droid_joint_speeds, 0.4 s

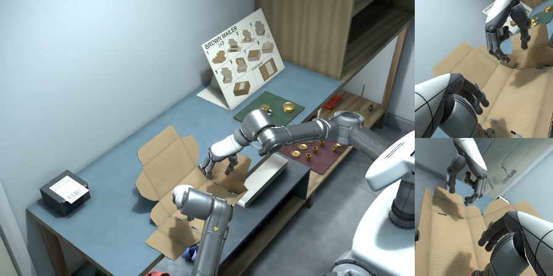R joints 59 47 -48 115 59 -67 19, 662 -76 108, 15 1 -99, 60 79 10, 42, tips 14 22 134, 26 80 135, 7 80 135, -11 43 71. L joints 42 35 -31 122 39 -85 29, 644 107 93, 15 -7 -99, -83 53 -17, 36, tips 15 -28 133, 26 -84 136, 7 -77 134, -11 -44 70. Torso joints 621. Base. Camera -103 887 1289, 49 -59 -64, -78 -63 -2

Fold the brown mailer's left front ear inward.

[0.18, -0.08, -0.08, -0.30, 0.51, 0.08, -0.88, 0.65, 0.001, 0.007, 0.000, 0.000, -0.007, 0.000, 0.000, -0.006, 0.000, 0.000, 0.000, 0.002, -0.18, -0.07, -0.08, 0.32, -0.63, -0.39, 0.61, 0.59, 0.000, 0.000, 0.000, 0.000, 0.000, 0.000, 0.000, 0.000, 0.000, 0.000, 0.000, 0.002, 0.000, 0.000, 0.000, 0.000]
